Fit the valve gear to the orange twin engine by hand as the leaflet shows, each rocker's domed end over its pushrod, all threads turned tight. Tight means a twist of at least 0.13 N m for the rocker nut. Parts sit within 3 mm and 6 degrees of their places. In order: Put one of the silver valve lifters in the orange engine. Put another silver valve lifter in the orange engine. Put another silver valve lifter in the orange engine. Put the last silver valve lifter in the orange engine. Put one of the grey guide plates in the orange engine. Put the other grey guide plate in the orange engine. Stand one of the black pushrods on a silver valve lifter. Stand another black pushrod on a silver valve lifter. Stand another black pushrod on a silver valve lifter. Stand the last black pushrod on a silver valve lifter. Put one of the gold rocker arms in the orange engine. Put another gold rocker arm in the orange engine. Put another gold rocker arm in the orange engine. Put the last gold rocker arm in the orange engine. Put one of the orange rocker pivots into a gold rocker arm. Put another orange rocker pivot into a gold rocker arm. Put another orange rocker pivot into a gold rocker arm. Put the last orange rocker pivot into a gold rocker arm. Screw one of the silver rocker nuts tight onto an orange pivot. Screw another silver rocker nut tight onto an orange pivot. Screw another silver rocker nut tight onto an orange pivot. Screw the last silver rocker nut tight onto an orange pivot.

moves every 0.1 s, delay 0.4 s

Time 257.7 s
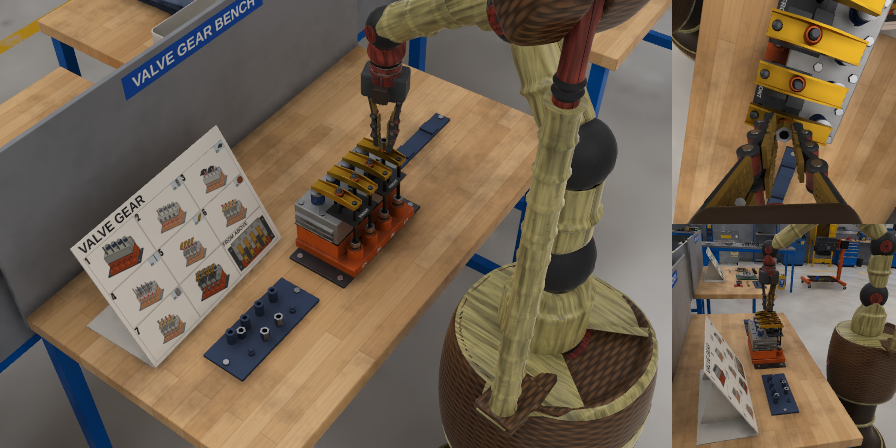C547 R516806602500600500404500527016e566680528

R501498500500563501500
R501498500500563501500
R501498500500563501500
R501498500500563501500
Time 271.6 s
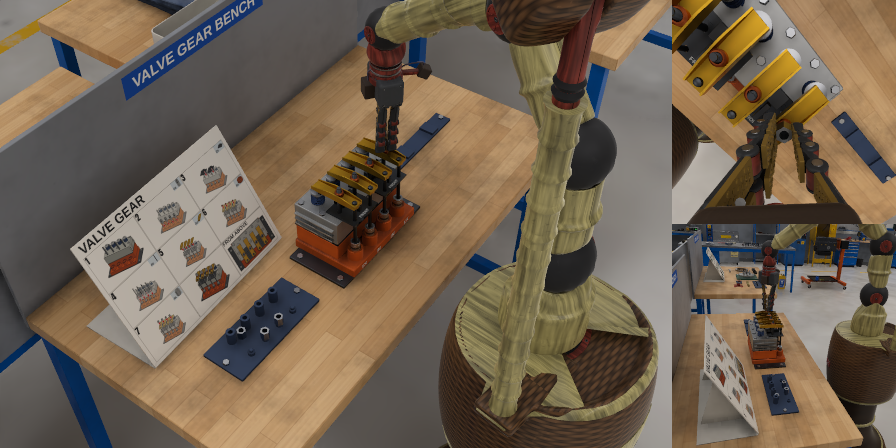C547 R516807602500600500473500596017e565680529

R501498500500532500500
R501498500500548500500
R501498500500555501500
R501498500500555501500
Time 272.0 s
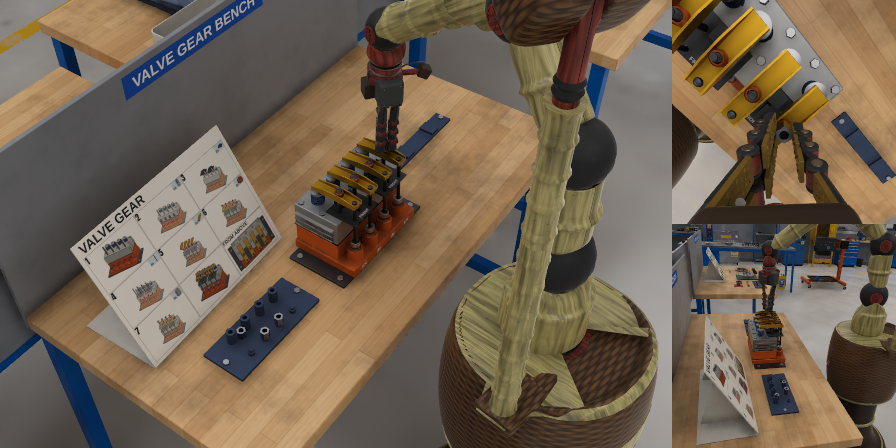C547 R516807602500600500473500596016e565680529

R501498500500555501500
R501498500500555501500
R501498500500556501500
R501498500500556501500
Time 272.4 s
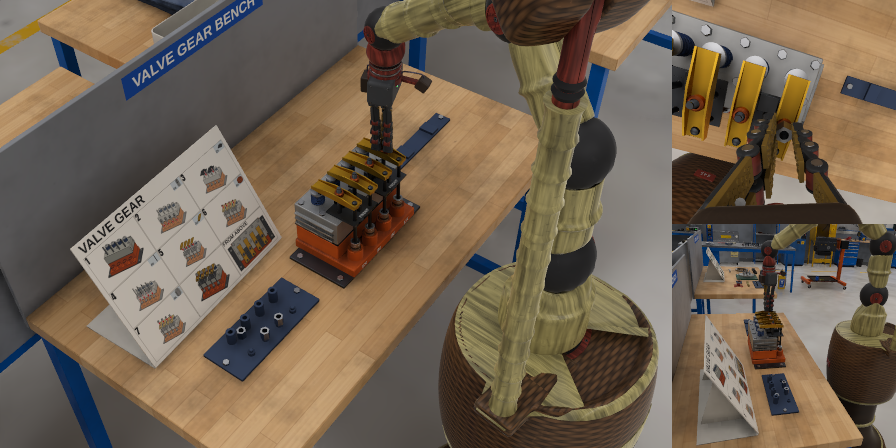C547 R516807602501600500528500596016e565680529

R501498500500556501500
R501498500500555501500
R501498500500555501500
R501498500500555501500
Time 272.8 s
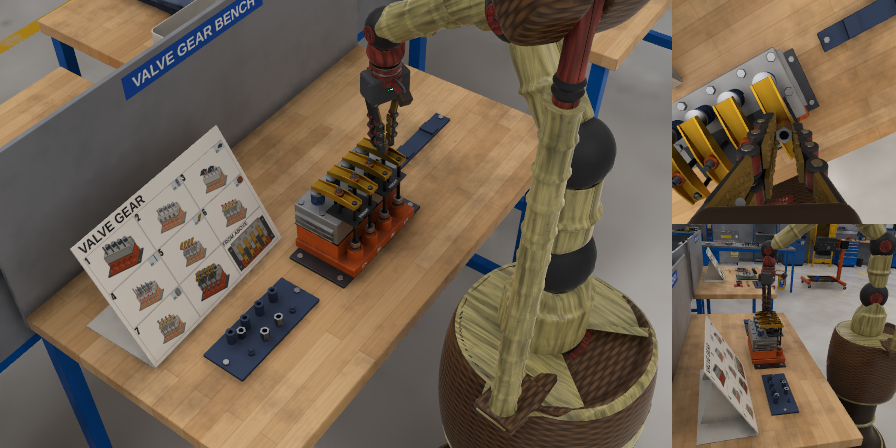C547 R516807602501600500591500541016e565680529

R501498500500556501500
R501498500500550501500
R501498500501539501500
R501498500501531501500
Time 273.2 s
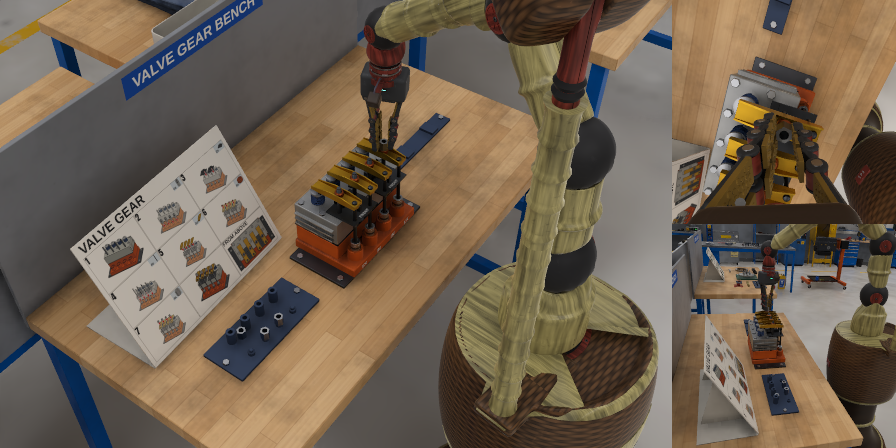C547 R516807602501600499594499466016e565680529

R500498500500528501500
R500498500500528500500
R500498500500528500500
R500498500501522500500
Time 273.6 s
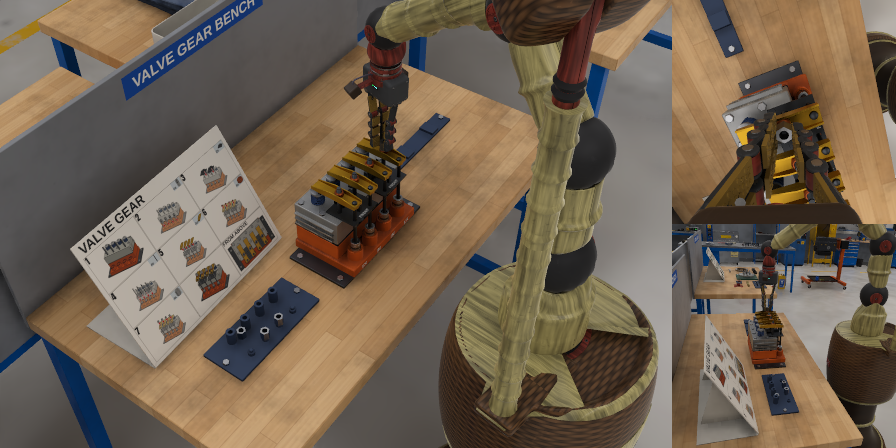C547 R516807602500600499556499417016e565680529

R500498500501512501500
hold
hold
R501499499500500500500
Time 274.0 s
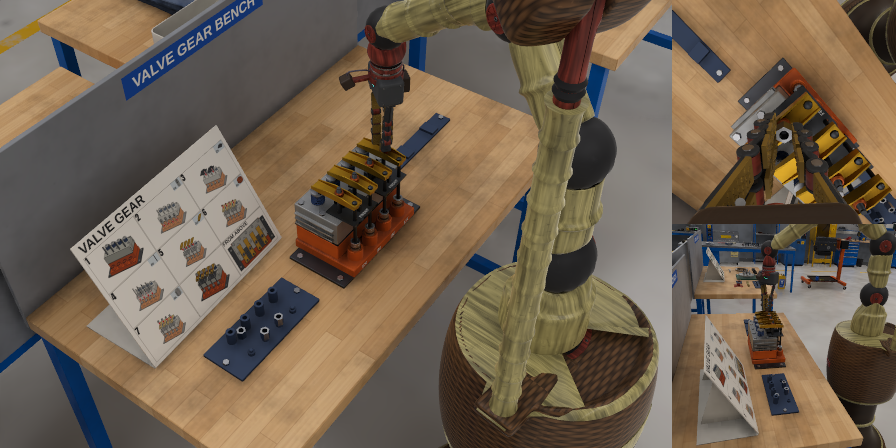C547 R516807602500600499521499402016e565680529

hold
hold
hold
R501499499500500500513
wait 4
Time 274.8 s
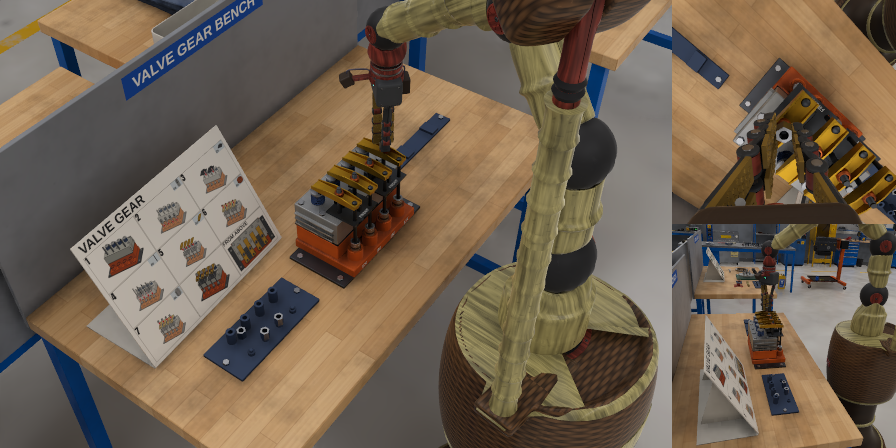C547 R516807602500600500516500401016e565680529

R501498500
hold
R501496500
R500495499
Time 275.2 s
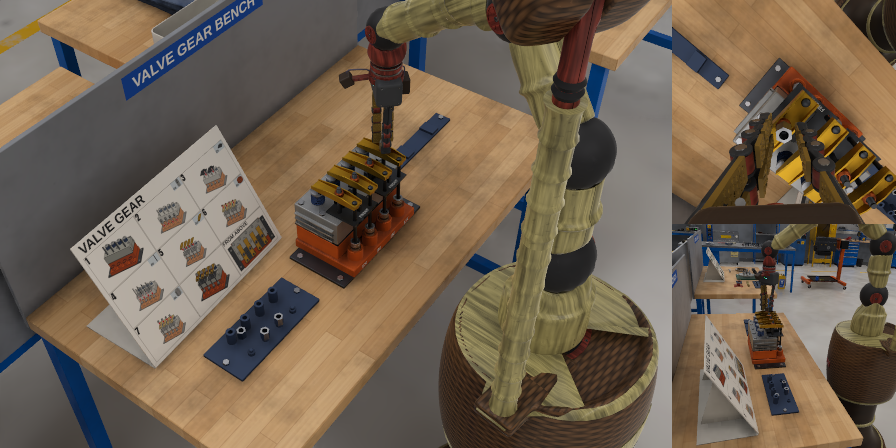C547 R516807602500600500516500401029e565680529

R500489499
R500484498
R496483488500499500500
R491487473500497500500
R484492457500489500500
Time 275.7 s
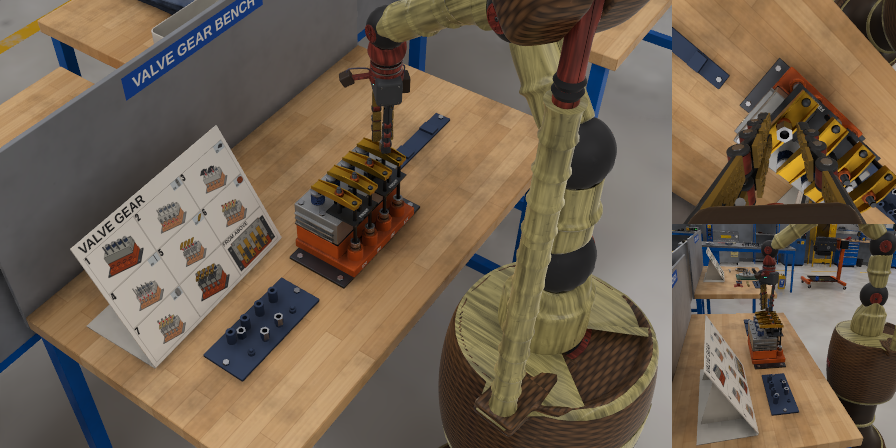C547 R516807602500600500516500401029e565680529

R480495447500479500500
R478499440500466500500
R477501438499457500500
R477503438499452500500
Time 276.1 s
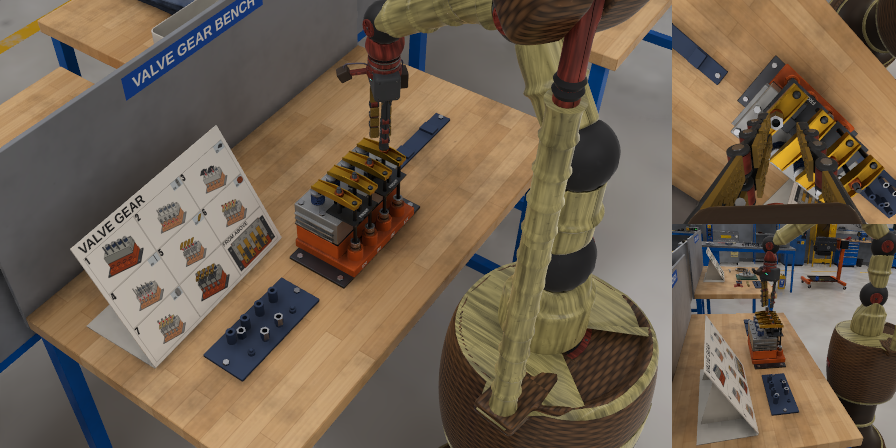C547 R515801598500600500517500401029e567678524

R476504440499450500500
R475508441499450500500
R472513443499450500500
R470521447498450500500
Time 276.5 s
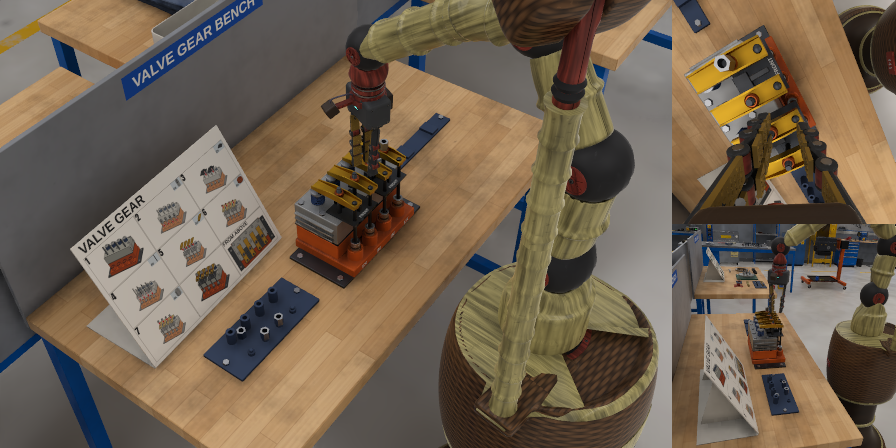C547 R506801575500600501556500417029e570675512

R468526451498450500500
R466533457499450500500
R464537462499450501500
R464543468499452501500
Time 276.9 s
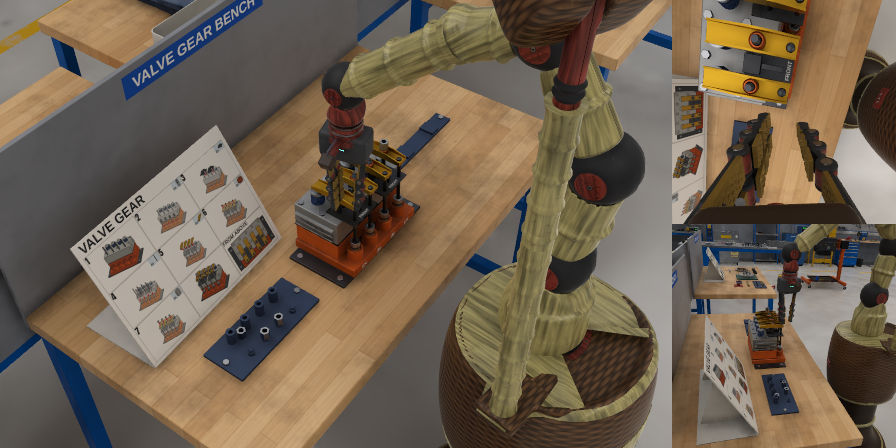C547 R498803554501600501593500463029e570675506

R463546473499454501500
R465548479499463501500
R467546484499474501500
R474538490499486501500
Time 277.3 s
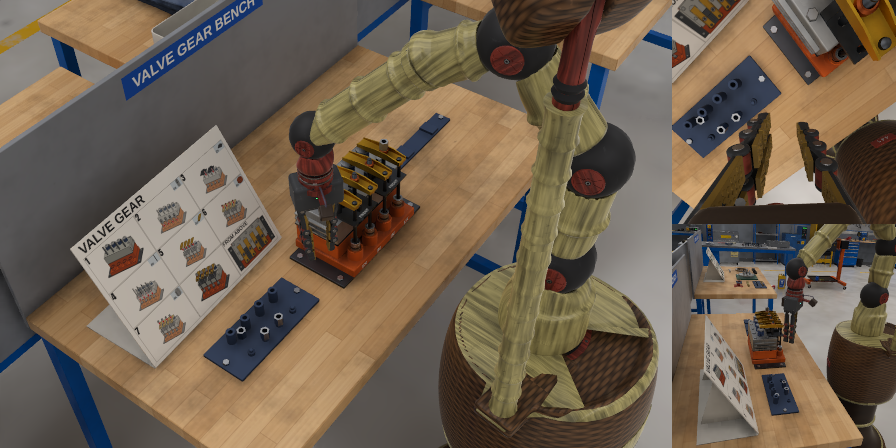C547 R483817533502600501592498538029e557679506

R481529493
R489517497500498502500
R495509498
hold
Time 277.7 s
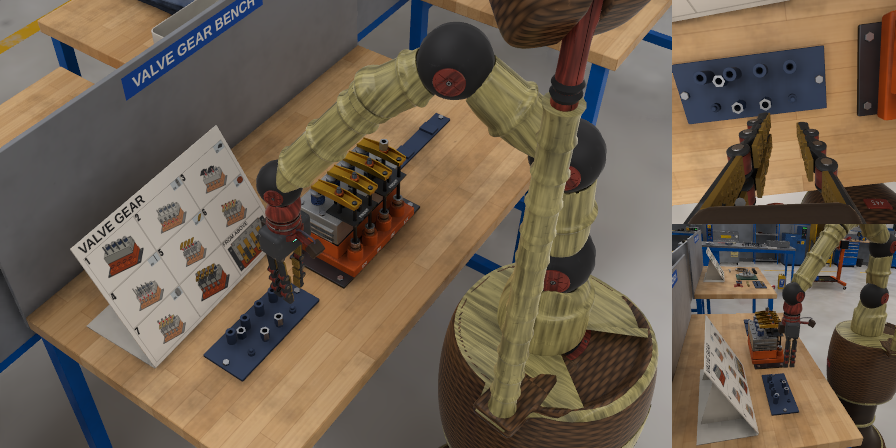C547 R470833524502600500564499577029e537689507

hold
hold
hold
hold
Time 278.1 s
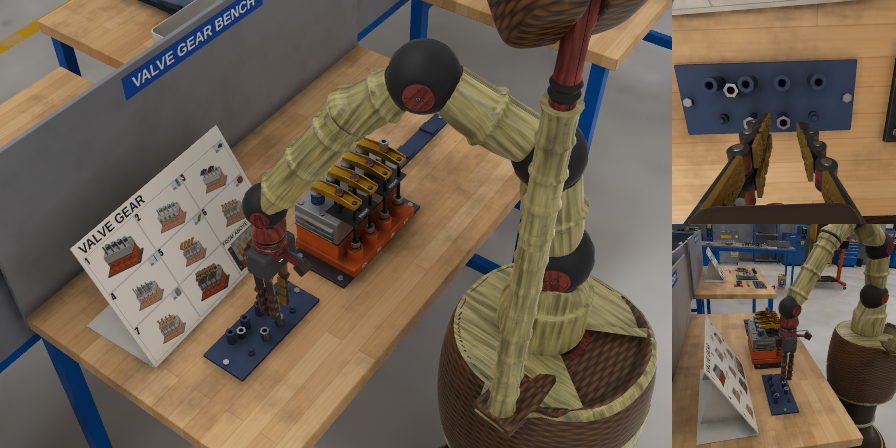C547 R463845521501600500557499582029e529694508

R501499501
hold
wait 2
R502504500500501500500
R503510499
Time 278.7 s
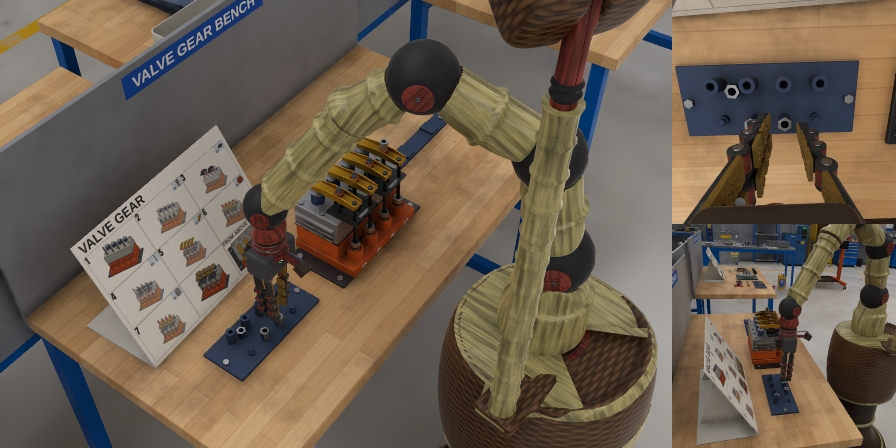C547 R462845521500600500557500582029e529695508

R503515499
R502514500
R502512500
R501510500
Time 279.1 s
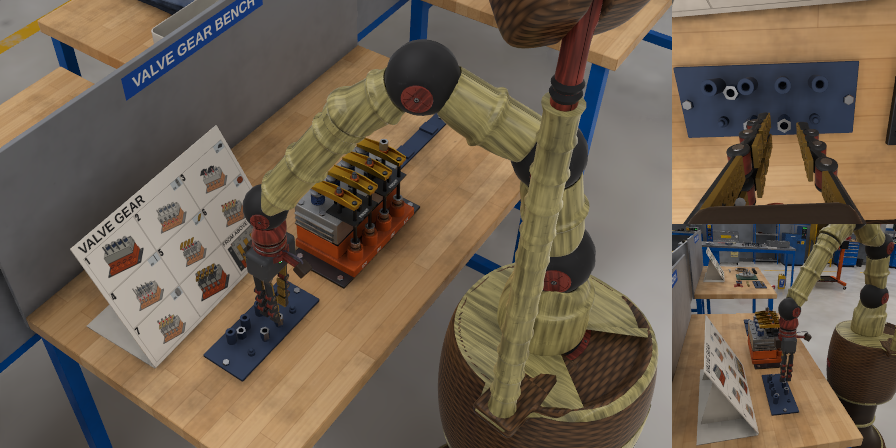C547 R463846522501600500558500582029e528695508

hold
R501501500
hold
hold
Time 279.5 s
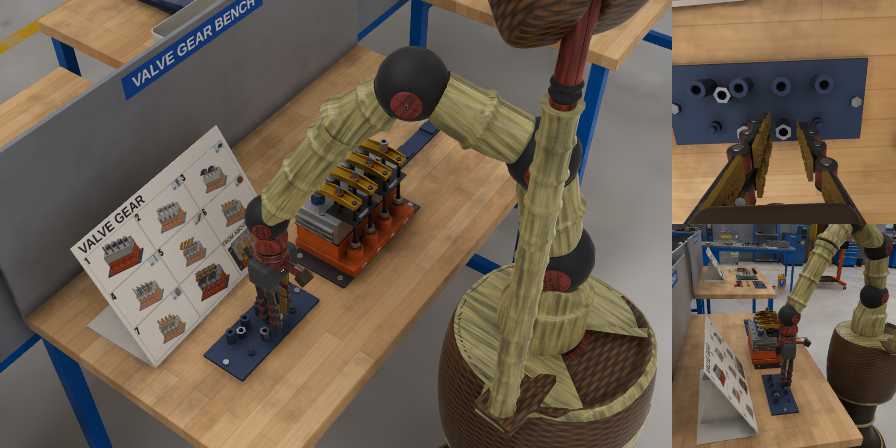C547 R463852522501600500558499582029e525698509

R502498500500500500479
hold
hold
hold
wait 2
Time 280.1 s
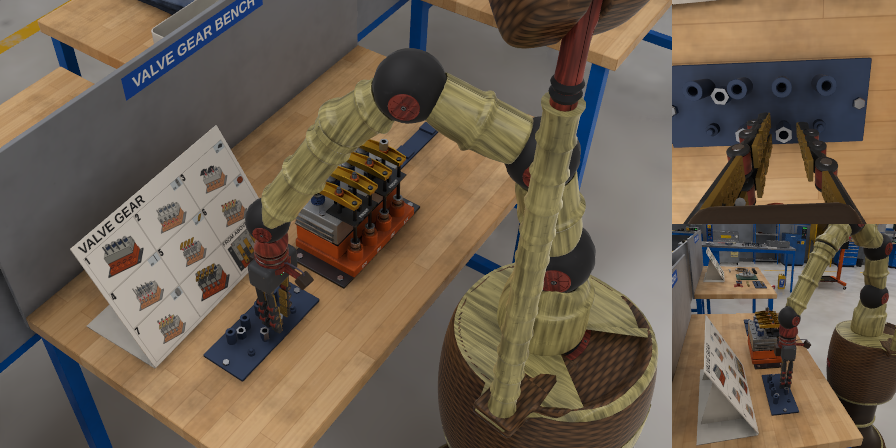C547 R463854521501600500558499582029e524699509

hold
hold
hold
R501497500
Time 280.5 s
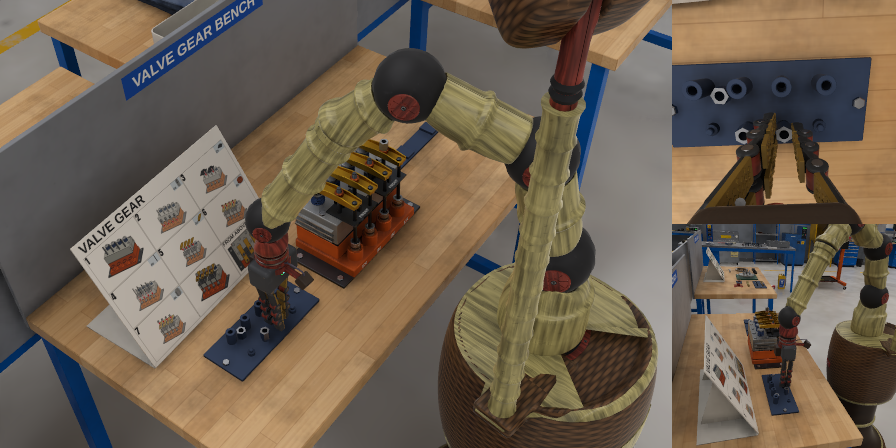C547 R463854521501600500558499582017e524699509

R502494500
R505488501
R510482502
R520473505500495500500
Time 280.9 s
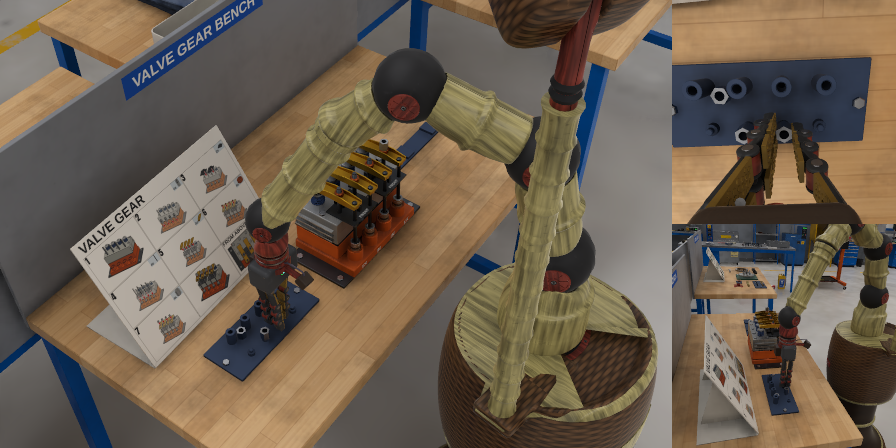C547 R463854521501600500558499582016e524699509

R528464508500487500500
R536458511500474500500
R538456514500463500500
R538457517501455499500
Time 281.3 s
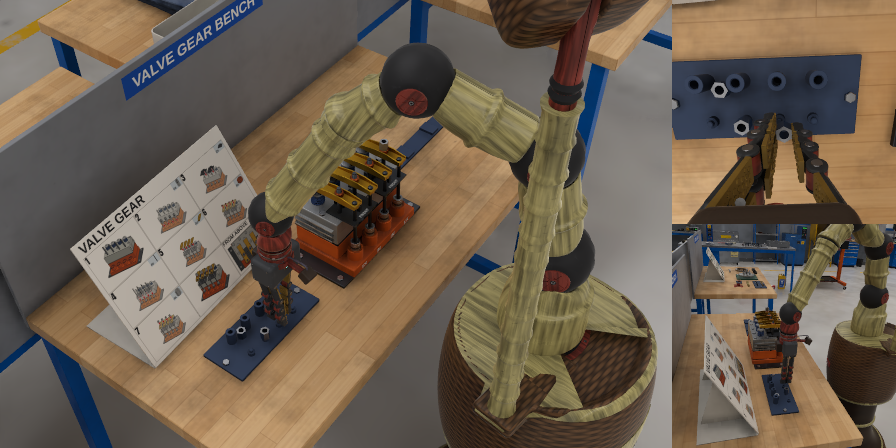C547 R465850522501600500558499582016e527697508

R537458519501452498500
R535460522501451498500
R534462525501451499500
R533464529501451499500
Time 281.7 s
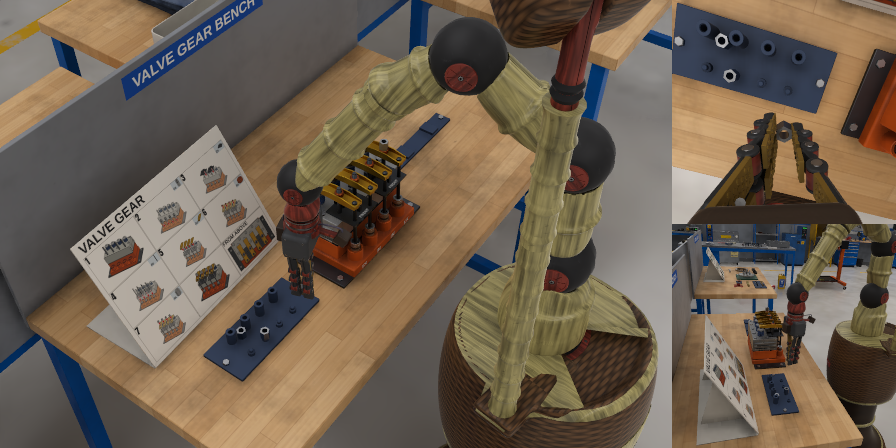C547 R479833527499600500522500598016e544686508

R532466533501451499500
R530469538501451499500
R527473542501451499500
R523477546501450499500
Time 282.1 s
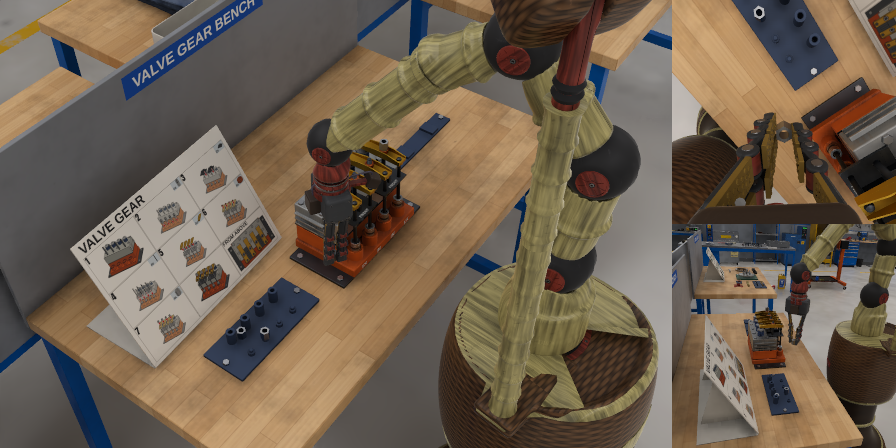C547 R490820535499600500464500593016e562678506

R520480550501450499500
R517485554502451499500
R514489557502454499500
R510494558502463499500
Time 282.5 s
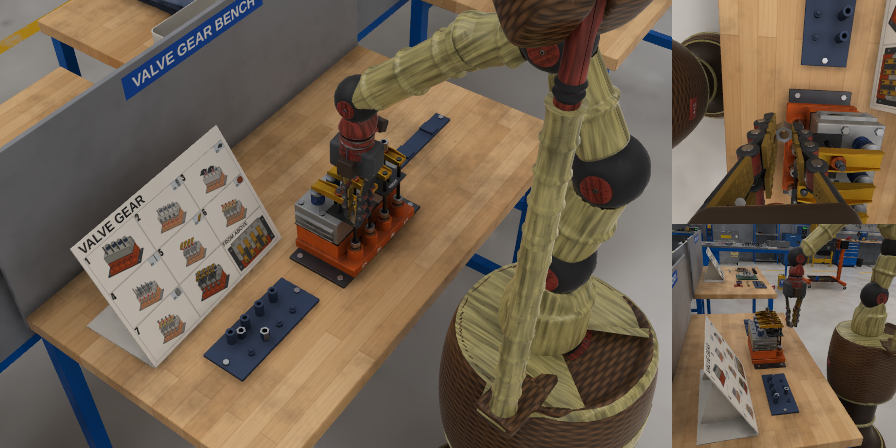C547 R503806551499600499409499542016e573674505

R506498556501474499500
R503501547501486499500
R502501535501494500500
R501500520
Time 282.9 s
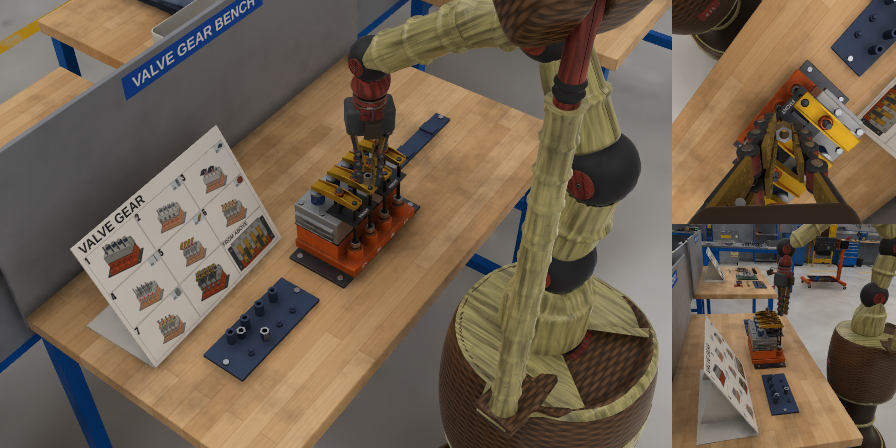C547 R508802570499600499401499485016e572674510

R501499509
hold
hold
hold
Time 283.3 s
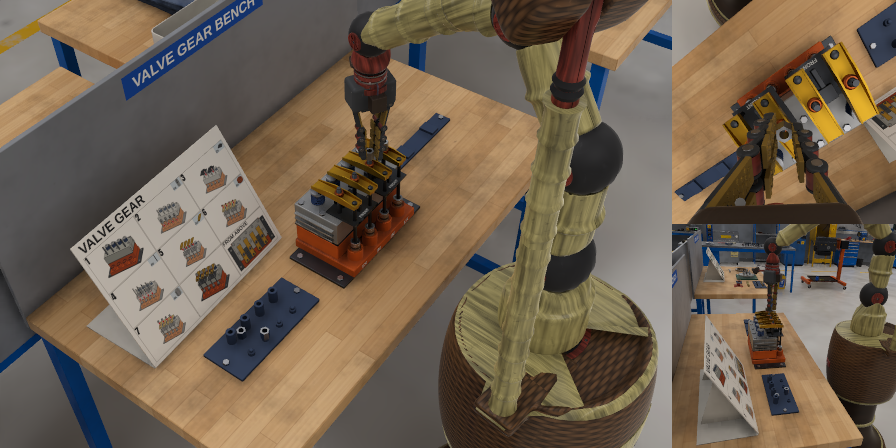C547 R509802590500600499408499462016e566677521

hold
R501499500
R501500500
R501502500
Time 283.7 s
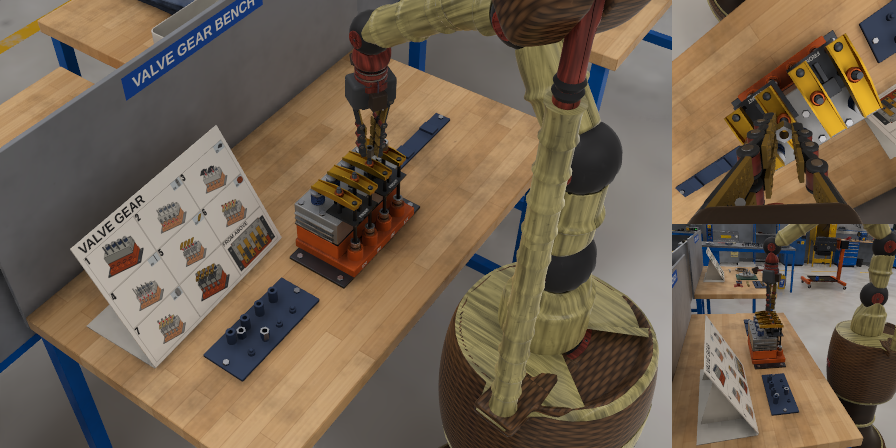C547 R508802591500600500408500462016e566677522

R501503500
R501504499500499500500
R501504499
R501504499
R501503500
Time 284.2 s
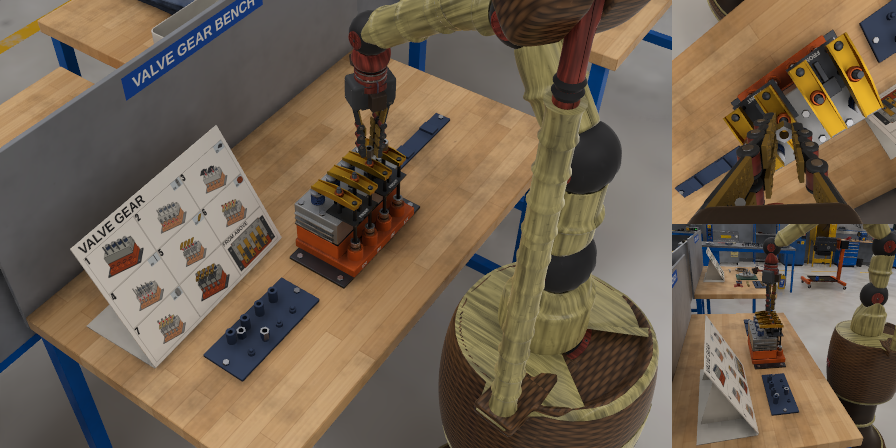C547 R508802591500600500408500462016e565678522

R501503500
hold
hold
R501500500500523500500
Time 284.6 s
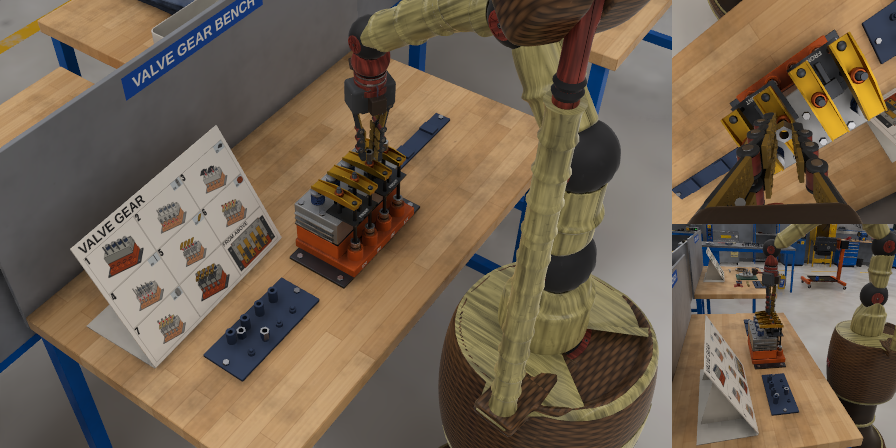C547 R508805591500600499408500461016e565678523

R501500500500546500500
R501500500500559500500
R501500500500560500500
R501500500500560500500
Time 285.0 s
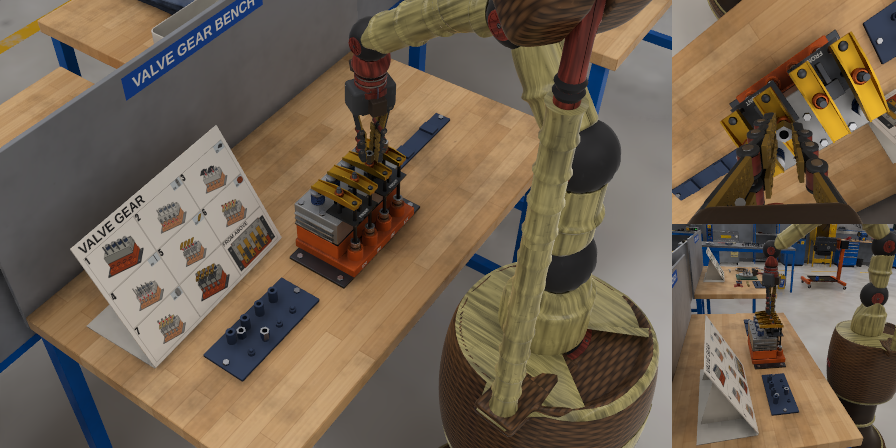C547 R508806591500600500408500461016e564678524

R501500500500560501500
R501500500500560501500
R501500500500561501500
R501500500500561500500
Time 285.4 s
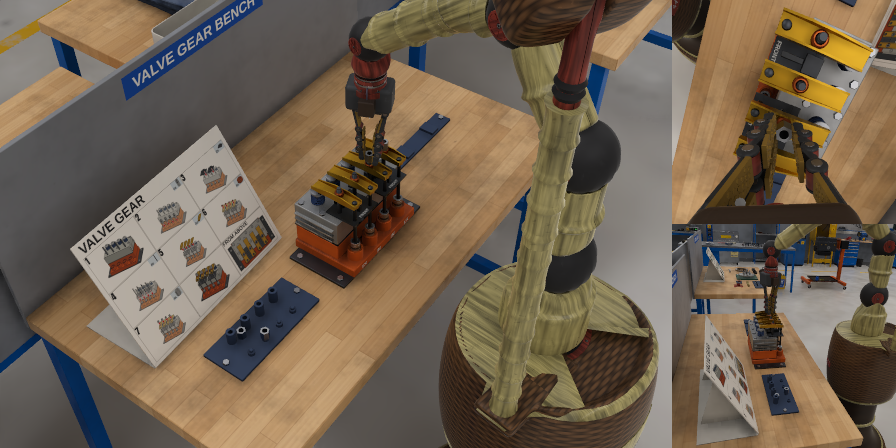C547 R508806591500600500404500529016e564678523

R501500500500560501500
R501500500500560501500
R501500500500560501500
R501500500500560501500
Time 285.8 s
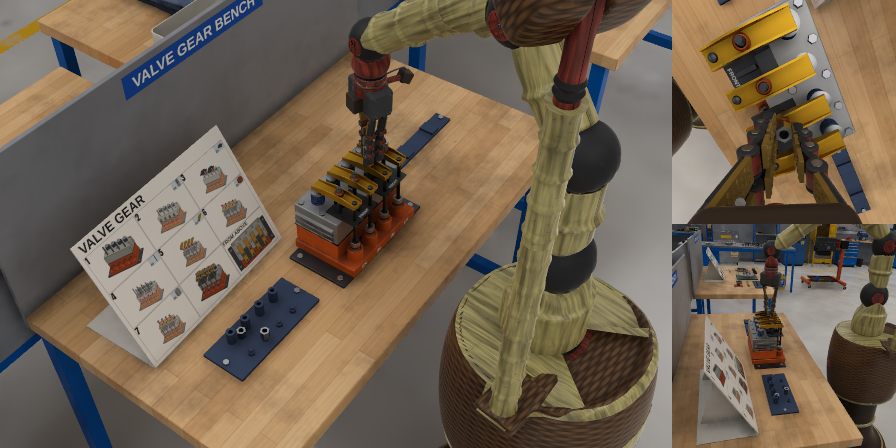C547 R509806591500600500457500590016e564678523

R501500500500560501500
R501500500500560501500
R501500500500560501500
R500500500500560501500
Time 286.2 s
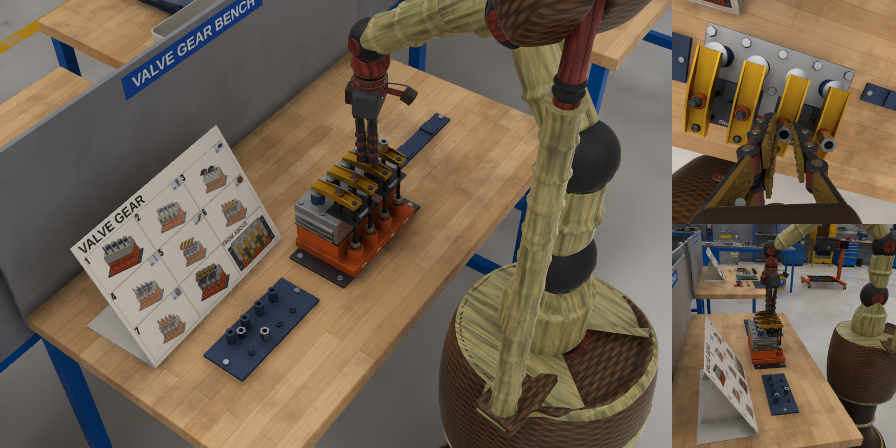C547 R509806591501600500537500593016e564678523

R500500500500561501500
R500500500500561501500
R500500500500560501500
R500500500500560501500
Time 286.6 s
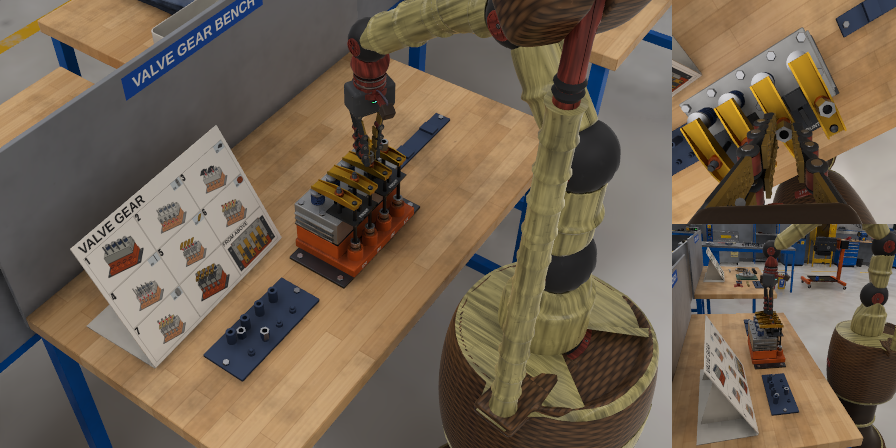C547 R508806591501600500589499545016e564678523

R500500500500560501500
R500500500501560501500
R501500500501560501500
R501500500501561501500
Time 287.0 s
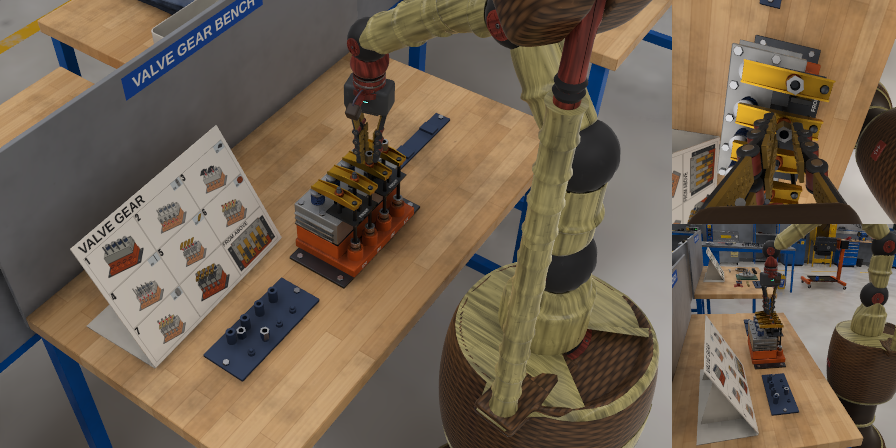C547 R508806591501600499590499456016e564679524

R501500500500561501500
R501500500501560501500
R501500500501556501500
R500500500501537501500
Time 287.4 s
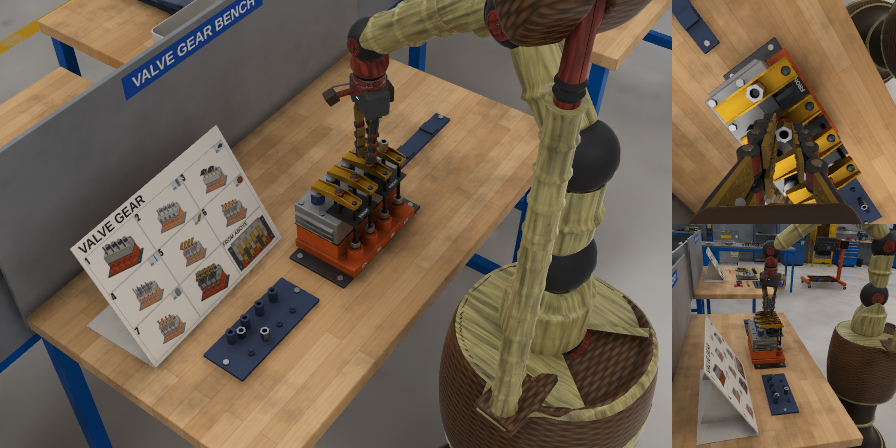C547 R508806591501600499538499408016e564679524

R500500500500516501500
hold
hold
R501499500500500500500
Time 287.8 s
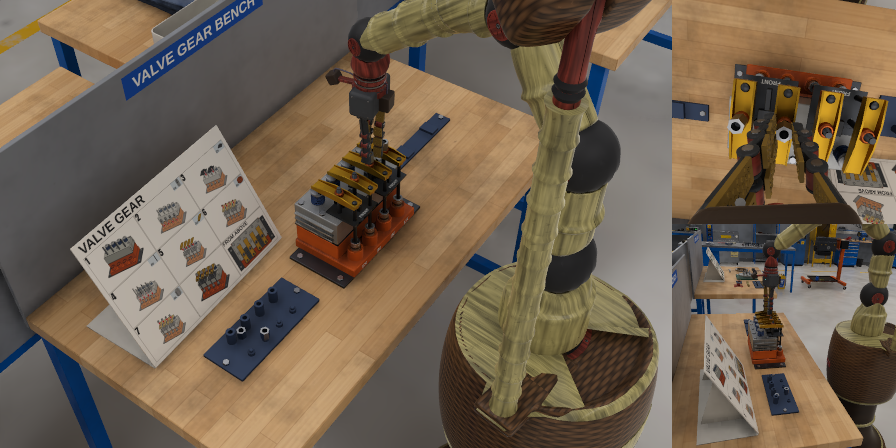C547 R508806591500600500450500413016e564678524

hold
hold
hold
hold
hold
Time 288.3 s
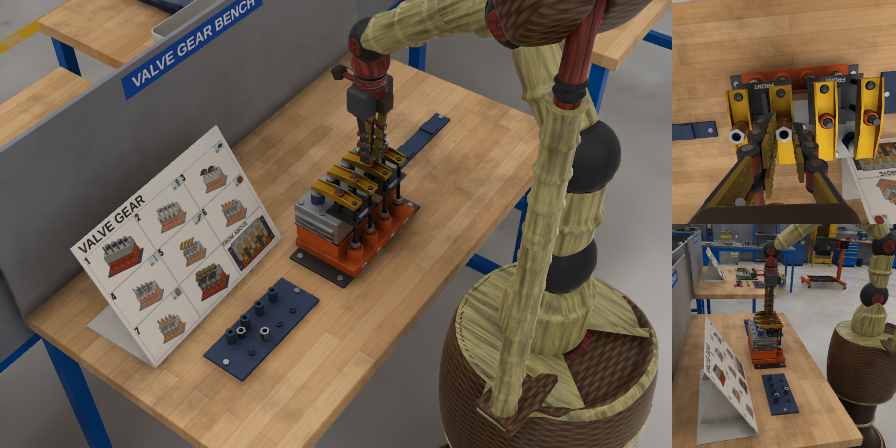C547 R508806591500600500438500421016e564679524

hold
hold
R501498500500500500510
R501498500500500500508
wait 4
R502499499
R501500499500485501500
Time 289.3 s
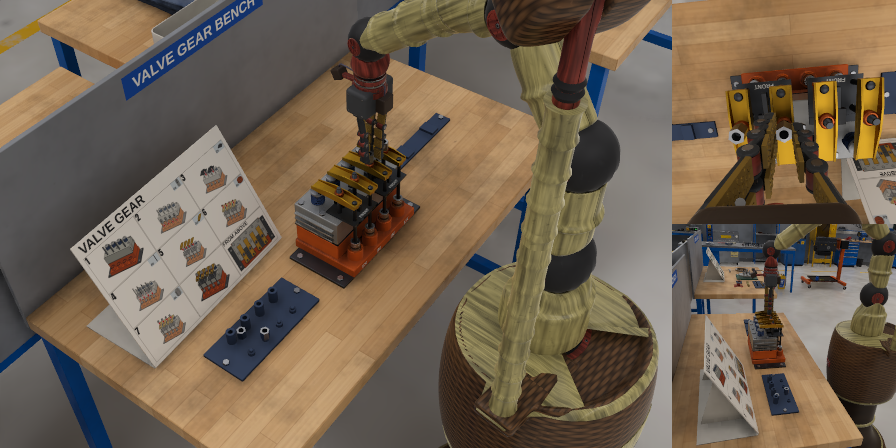C547 R508806591500600499438500421016e564678524

R501500500501462501500
R501500500501444500500
R501499500500438500500
R501499499500437499500
